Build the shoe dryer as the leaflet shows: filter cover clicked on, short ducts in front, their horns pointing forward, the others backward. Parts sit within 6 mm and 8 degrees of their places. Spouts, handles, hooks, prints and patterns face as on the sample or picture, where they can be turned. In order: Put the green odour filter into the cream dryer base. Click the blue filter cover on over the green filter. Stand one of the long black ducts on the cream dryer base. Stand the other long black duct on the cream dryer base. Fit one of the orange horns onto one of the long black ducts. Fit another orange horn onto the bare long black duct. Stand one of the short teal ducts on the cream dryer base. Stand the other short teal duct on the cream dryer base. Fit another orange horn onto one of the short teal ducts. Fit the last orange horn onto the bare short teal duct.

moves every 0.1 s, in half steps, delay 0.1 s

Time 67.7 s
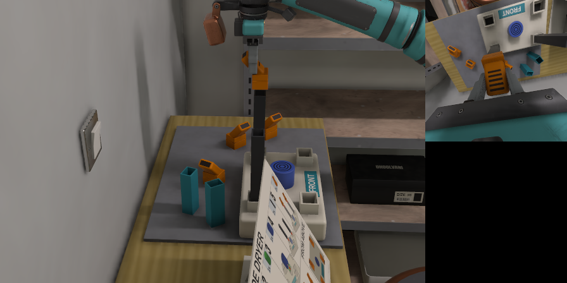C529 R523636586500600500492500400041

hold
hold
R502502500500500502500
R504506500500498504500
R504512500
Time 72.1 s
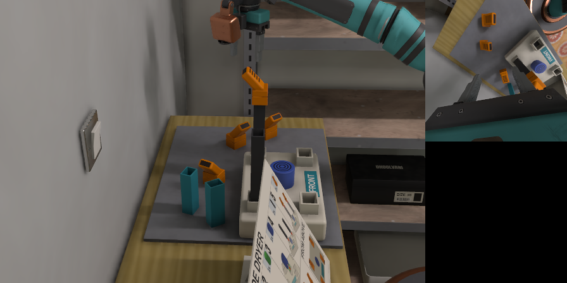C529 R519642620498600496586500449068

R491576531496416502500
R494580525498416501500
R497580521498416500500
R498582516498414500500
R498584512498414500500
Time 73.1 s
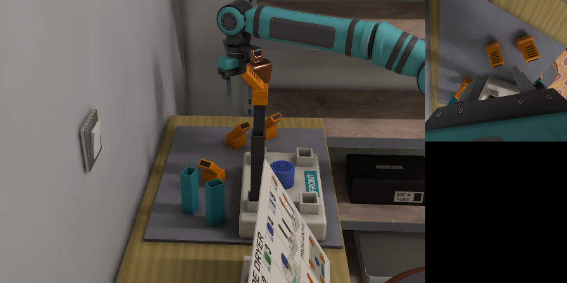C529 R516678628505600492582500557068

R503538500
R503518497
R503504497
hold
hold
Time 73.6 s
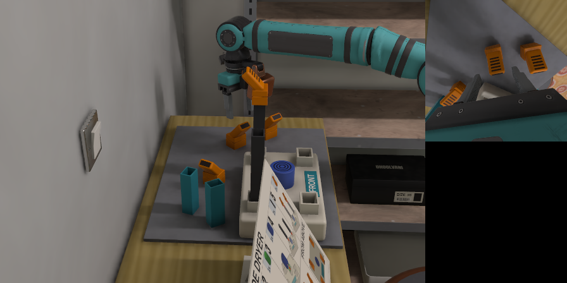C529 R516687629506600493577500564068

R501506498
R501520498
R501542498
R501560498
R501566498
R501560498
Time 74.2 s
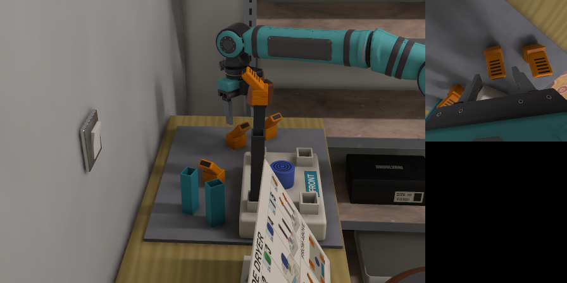C529 R516693629506600493577500564068

R503546497
R503530497
R503516497
hold
hold
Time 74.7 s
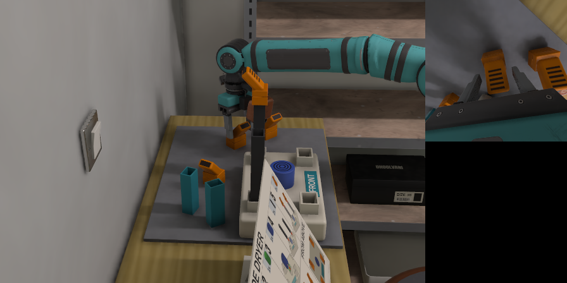C529 R516703628506600493577500564068

hold
R503498500502500501469
hold
hold
hold
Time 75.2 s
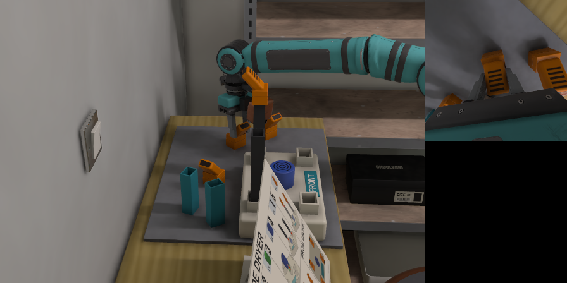C529 R516703629505600493577500564041

hold
R501496498500500500493
R501496498500500500504
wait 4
R503484497
R501468498500502500500
R500436497500504500500
R494410498500510500500
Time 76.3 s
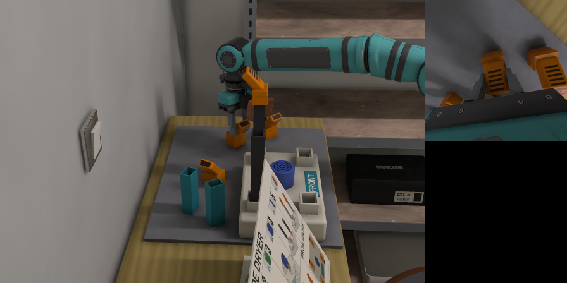C529 R516699629505600493578500563041

R487386494500520500500
R476374491500534500500
R464374485500550500500
R457380478500562500500
R452390468500568500500
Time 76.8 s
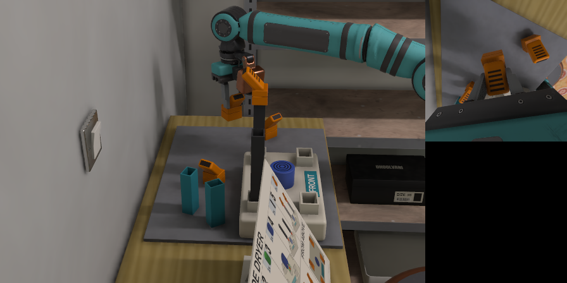C529 R510675627504600492591500541041

R452396456500572500500
R452406442500572500500
R454414431500574500500
R461422417500574502500
R468430408500574502500
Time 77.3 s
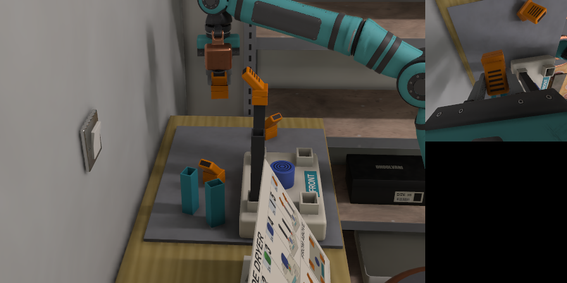C529 R500655615500600492599499489041

R480436398500572502500
R490442394500572500500
R498450389498572501500
R505456387498574501500
R514460387498574501500
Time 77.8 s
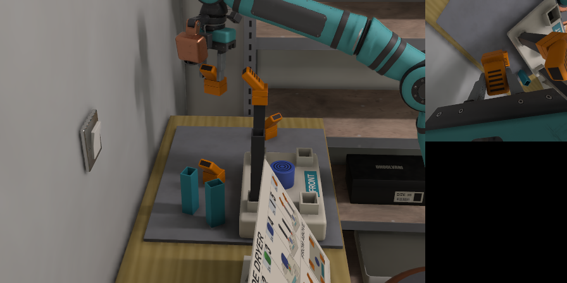C529 R497644593495600493580499440041

R520462387500574500500
R527466389501572501500
R529470388500572500500
R538472388499572502500
R540472387499572502500
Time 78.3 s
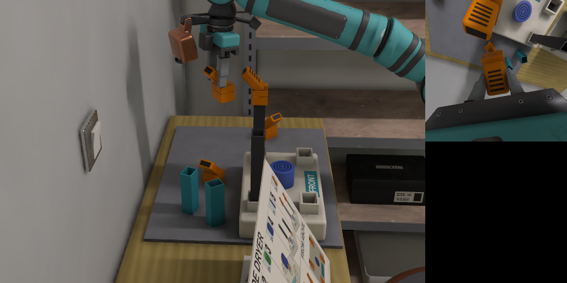C529 R502637569492600497537500407041

R546474385500568500500
R550476383500560500500
R556478382500548500500
R558480385500534500500
R556484397498520500500
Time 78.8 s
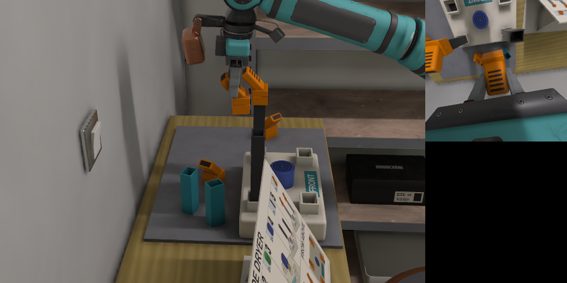C529 R512633545491600501497500400041

R547492418
R531504450
R518516475
R507524491
R502524498
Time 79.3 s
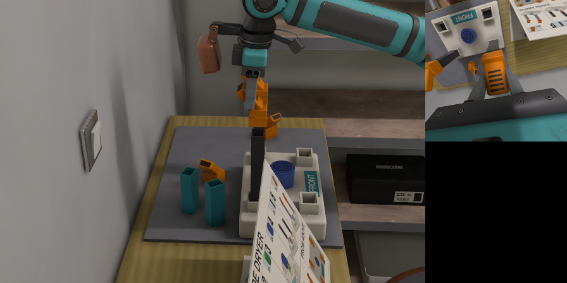C529 R518634534491600500493500400041

R502516500
hold
hold
R502498502
hold
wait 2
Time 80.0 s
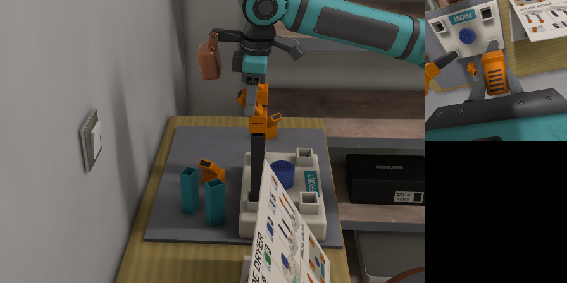C529 R518637534492600500493500400041

hold
R502498502
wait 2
R504502502
R506506502502500502500
R506510502
R504512502
R502512502
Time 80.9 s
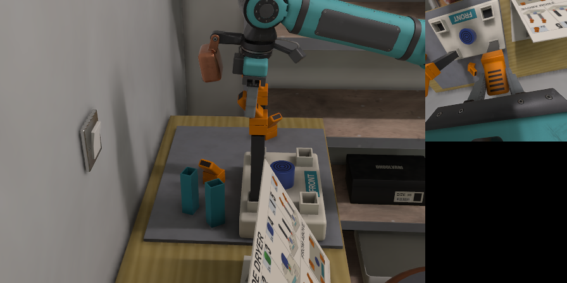C529 R518638534491600501493500400041

R502514502
R502518500
R502522500
R500526500
R500532500
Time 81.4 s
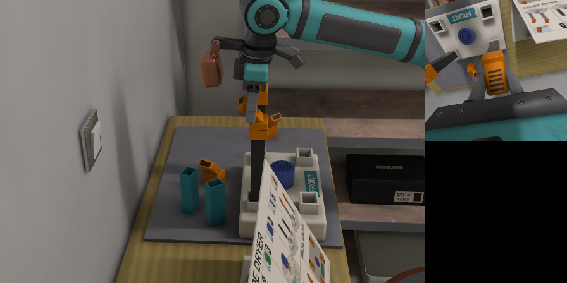C529 R518642534491600501493500400041

R500538500
R500538500
R500530500
hold
hold
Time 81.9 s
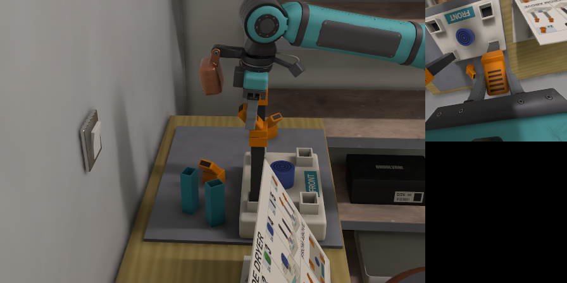C529 R518645534491600501493500400041

R500518500500500498519
hold
hold
hold
R504492502
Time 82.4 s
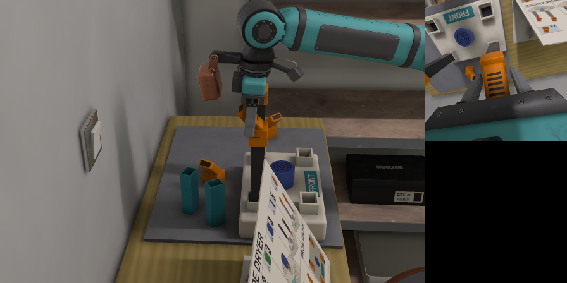C529 R518648534492600501493500400060

R502474502500500502500
R504452502
R504428502
R502418502
R486428505500506500500
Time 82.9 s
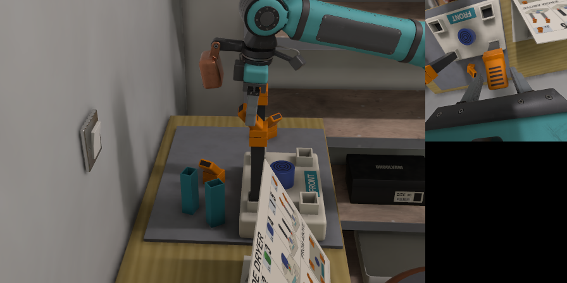C529 R519640534491600501493500400060

R471446508500514498500
R449476516500532496500
R434502521499550492500
R429526526499568490500
R435540529496578491500
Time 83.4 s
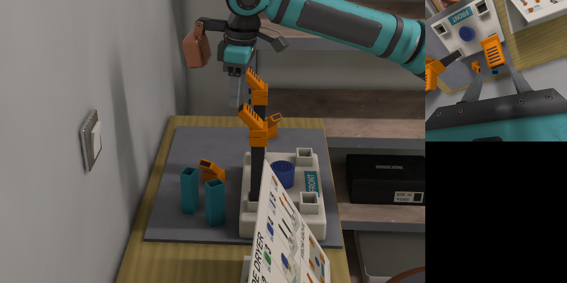C529 R509633537494600502473500404060

R445552531495584491500
R455560530493586490500
R462566529492586491500
R463570528491586492500
R467570527491586495500
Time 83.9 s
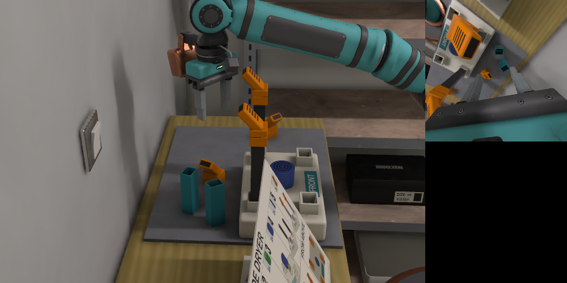C529 R498645543502600498422500437060

R469572527489586495500
R466574525488586496500
R464574523488586498500
R458572519490586500500
R456574513490582501500
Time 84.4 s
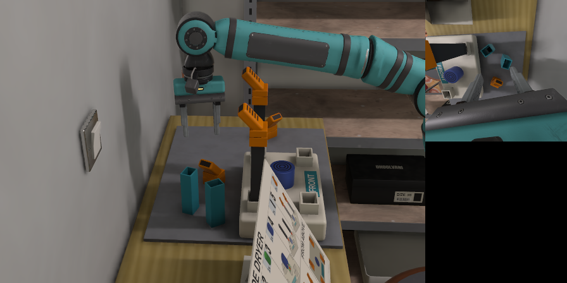C529 R489662549500599488400501502060

R460578509490572502500
R466580505492556503500
R478568502495534503500
R489552499499518503500
R499528498
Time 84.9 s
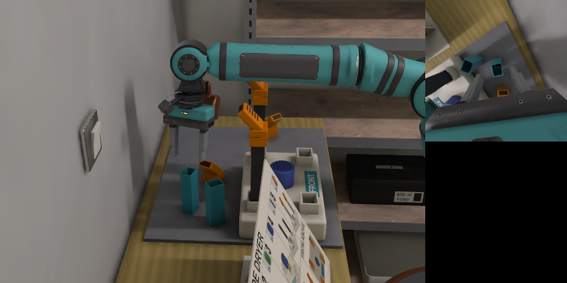C529 R482678550494598484408501539060

hold
hold
hold
hold
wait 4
R502506499500500500496
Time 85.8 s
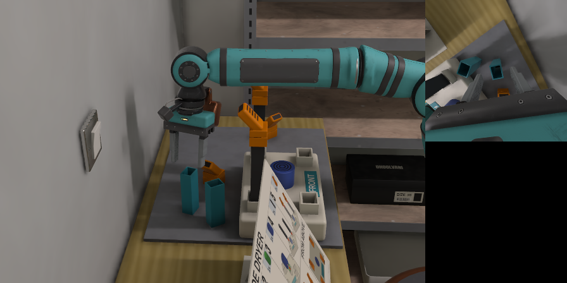C529 R482680550493599484408500540060

R501520497
R501544497
R501560497
R504566498498502501500
R502560499
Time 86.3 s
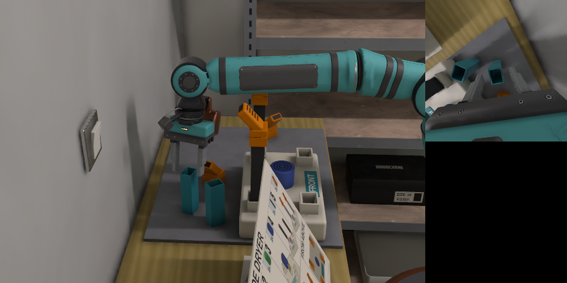C529 R482688550494599484408500540056

R502546499
R502532499
R502516499
R504506498
hold
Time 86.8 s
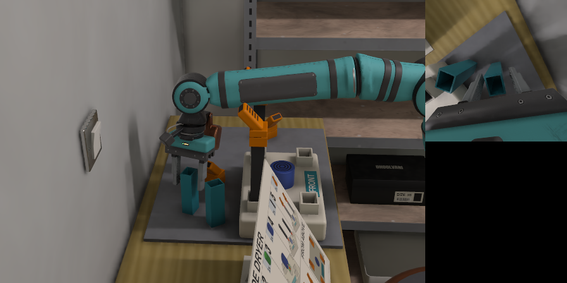C529 R482696550493598483409500541056

hold
hold
R502496499500500500469
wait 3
R502498499
hold
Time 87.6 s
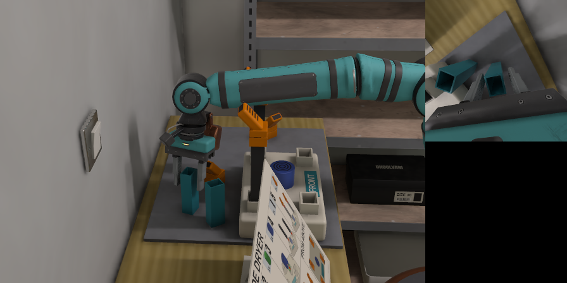C529 R482696550493598483409501541040

hold
hold
R502498499501500502494
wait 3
R502486499
R502468499
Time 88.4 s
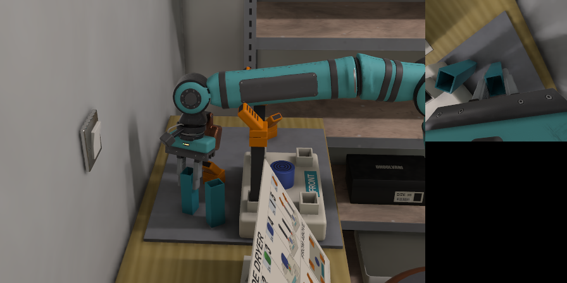C529 R482696550493598484409500541028

R503436501500498500500
R504406500
R507380501500496500500
R514366503500494500500
R521358504500492500500
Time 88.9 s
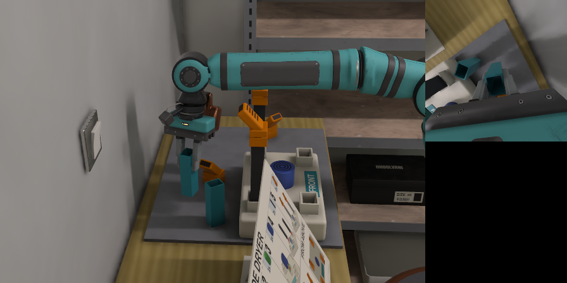C529 R482680550493598484408500540028

R531360506500488500500
R544364508500488500500
R558372512500486500500
R581384513500486500500
R597398511500486500500
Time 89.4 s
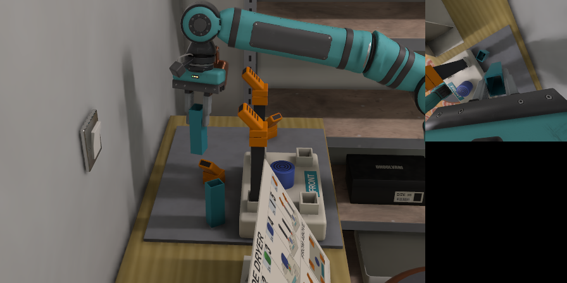C529 R492650552494598483405500531028

R616420507500486500500
R629440499500488500500
R637464491500486500500
R642482480500486500500
R639502469500486500500
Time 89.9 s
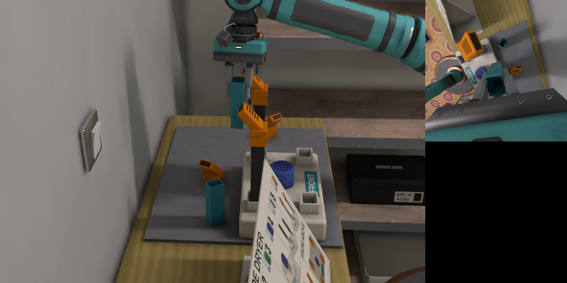C529 R515638552495598483403499522028

R634520457502488498500
R624540447502488498500
R613556439500486500500
R597574434500486500500
R581586430500488500500
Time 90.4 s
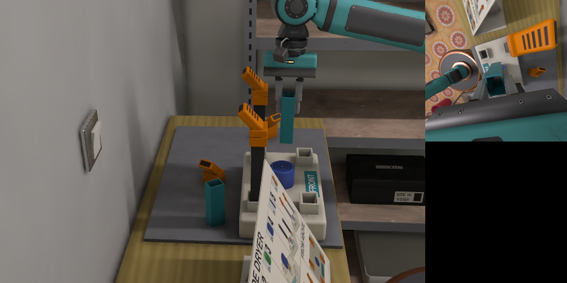C529 R544647541497598483401499512028

R559598435500492500500
R543602444500494500500
R525592464
R515576481
R506552494
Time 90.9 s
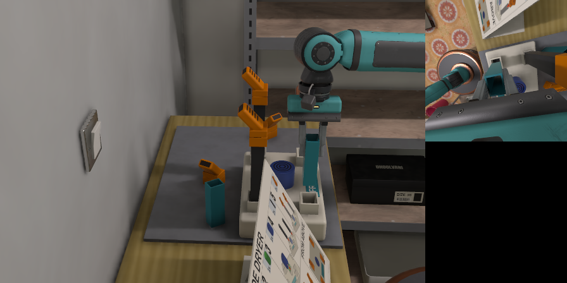C529 R552667530498599483400500507028

R504534498
R502516500
hold
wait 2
R502498500
hold
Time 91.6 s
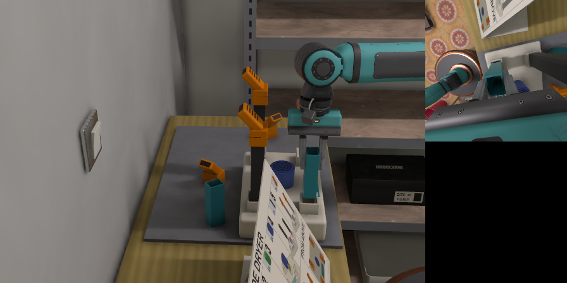C529 R553672530498599483400500507028

R502500500
hold
hold
R502498502
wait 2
R502500500
R502504500498500500500
R502508500
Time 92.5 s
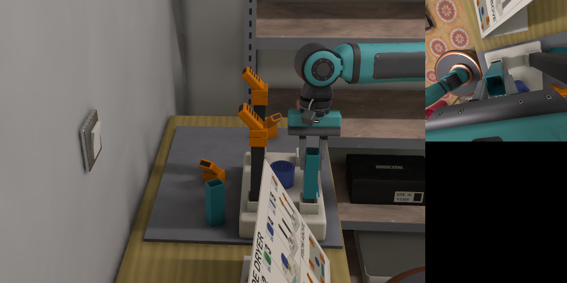C529 R553673530498598483400500507028

R504510500
R502512500
R502514500500502500500
R502518500
R502522500
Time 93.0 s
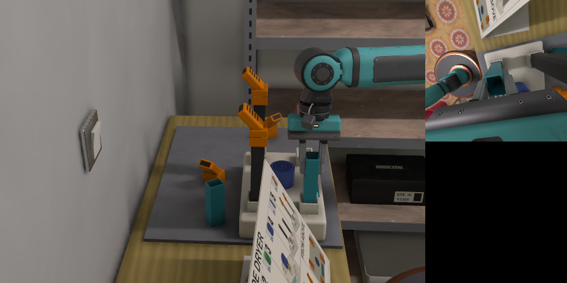C529 R553675530498598482400500508028

R502526500
R502536500
R502540500
R502546500
R502546500
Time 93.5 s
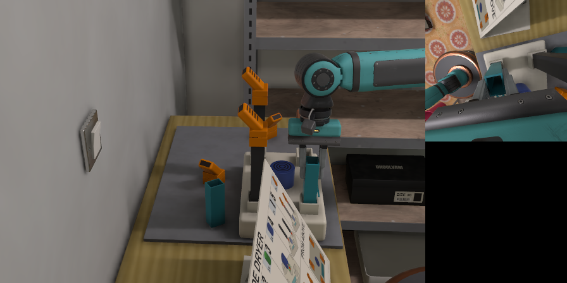C529 R553679530498598482400499508028

R500546500
R500538500
hold
hold
R502526500500500498535
hold
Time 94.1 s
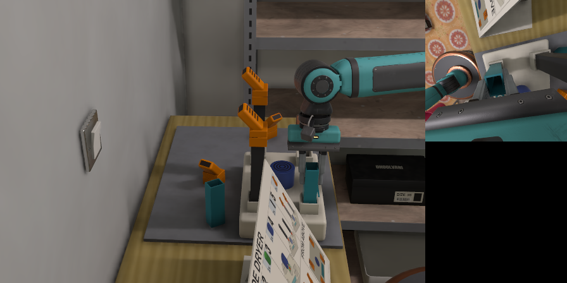C529 R553682530498598482400499508028

hold
hold
R504490500
R502470502
R502444502500500502500
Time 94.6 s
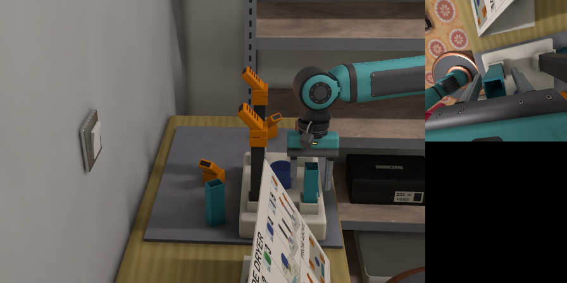C529 R553685530499598482400500508063

R502414502
R500396502
R494380506498496500500
R485374515496492500500
R472372530494486500500
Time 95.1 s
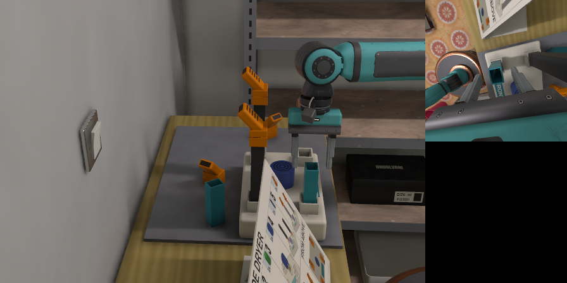C529 R552669531498598482400499508063

R458378541492482500500
R442388555490478498500
R431402561488476498500
R417418569488474498500
R408432567488474497500
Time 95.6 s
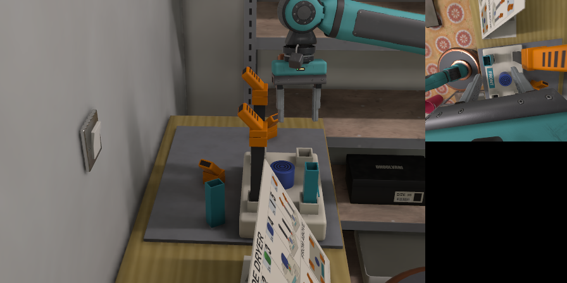C529 R543644539501597476400500495063

R398454559488474499500
R392474543488474498500
R392504518490476498500
R395528493490476498500
R405558469490476498500
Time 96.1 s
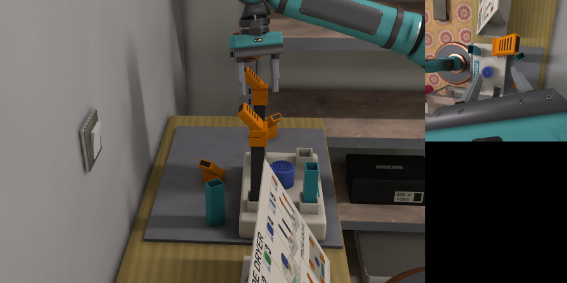C529 R519636550508595468403500475063

R418578452488476497500
R433598445489476496500
R446610444491476497500
R459618451493480497500
R469622460495484498500
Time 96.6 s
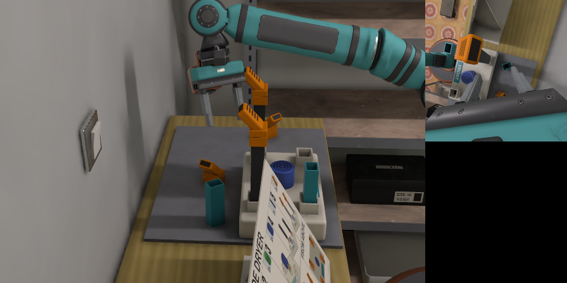C529 R503654541517592464409500458063

R482616473496490498500
R491602482
R496578491
R500552496
R501528498
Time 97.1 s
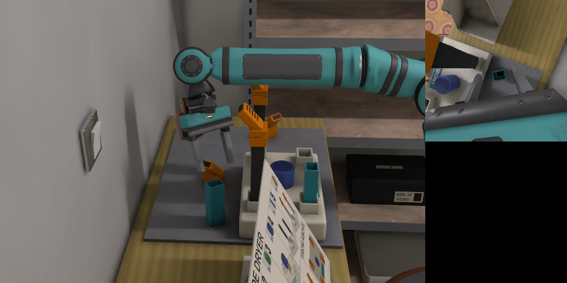C529 R500676536521590463412501452063

hold
hold
hold
R502506501
R502520501
R503542499499500502500
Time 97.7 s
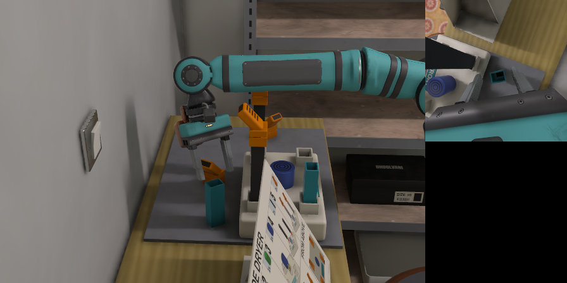C529 R499680536520591463412500453063

R501560498
R501564498
R503560499
R503546499
R503532499
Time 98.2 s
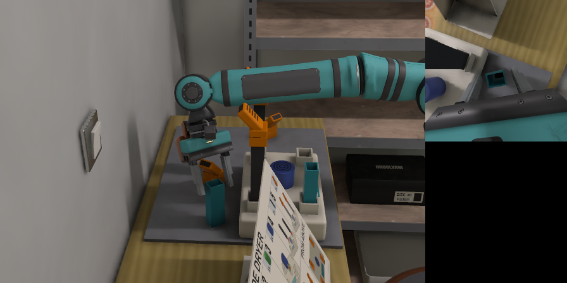C529 R499691536520591462412500453063

hold
R503506499
hold
hold
hold
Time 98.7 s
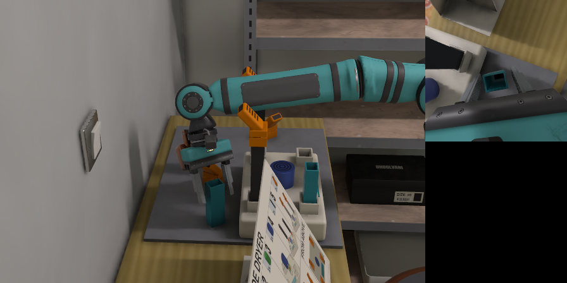C529 R499696535520591462412499453063

R500498500500500500469
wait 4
R503498499500500500494
hold
hold
R503486499
R503468499
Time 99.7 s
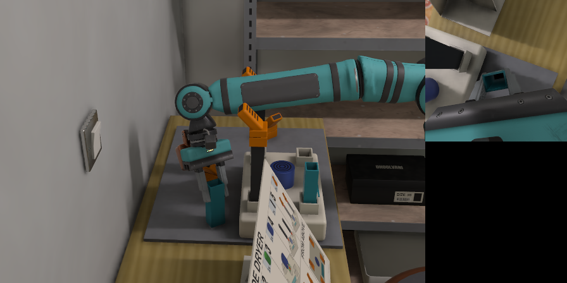C529 R499696536520591462412499453037

R502438501
R501410503
R500384509
R500370513
R501362519500502500500
